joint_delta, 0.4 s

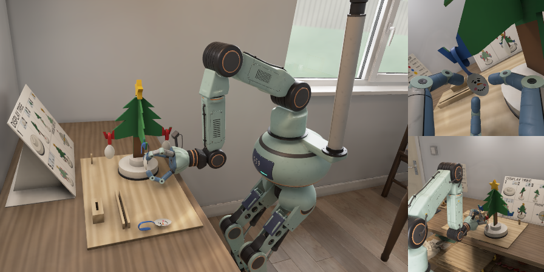R joints -7 54 124 11 -96 150, 560 29 875, 100 -7 -2, -6 -50 -86, 48, tips 0 -32 133, 28 16 133, -28 15 133. Torso joints 249. Base. Camera 799 916 1372, -42 -82 -39, -90 42 9

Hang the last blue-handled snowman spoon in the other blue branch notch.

R495487526495505496501t500499501i499501500m500500501
